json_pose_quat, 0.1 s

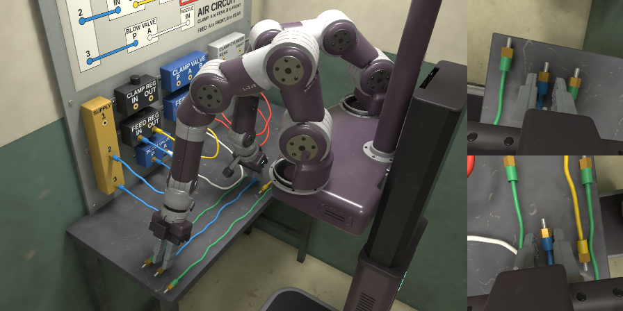R 314 -55 854, 1 -42 -91, -100 -1 -1, 23. L 310 384 854, -1 42 -91, 100 2 0, 23. Base. Camera -219 857 1693, 45 -67 -59, -81 -58 3
{"right": {"position": [0.314, -0.055, 0.854], "rotation": [0.149, 0.692, -0.689, 0.154], "gripper": 0.023}, "left": {"position": [0.310, 0.384, 0.854], "rotation": [0.155, -0.684, -0.697, -0.150], "gripper": 0.023}, "base": [0.000, 0.000, 0.000]}

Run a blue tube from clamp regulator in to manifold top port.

{"right": {"position": [0.314, -0.055, 0.841], "rotation": [0.148, 0.693, -0.689, 0.154]}, "left": {"position": [0.308, 0.383, 0.840], "rotation": [0.155, -0.683, -0.698, -0.150]}}
